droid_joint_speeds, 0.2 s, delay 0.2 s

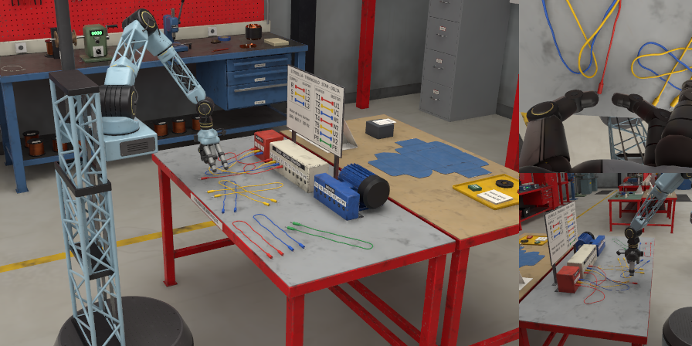R joints -61 60 -39 115 71 33 60, 559 264 80, 1 -4 -100, 2 -100 4, 20, tips 0 -23 158, 30 125 157, 0 20 160, -30 124 157. Torso joints 673. Camera -655 -2411 1222, 45 81 -38, 87 -49 0

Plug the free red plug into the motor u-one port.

[0.01, -0.01, 0.01, 0.01, 0.02, -0.01, 0.01, 0.87, 0.000, 0.000, 0.000, 0.000, 0.000, 0.000, 0.000, 0.000, 0.000, 0.000, 0.000, 0.000, 0.000]
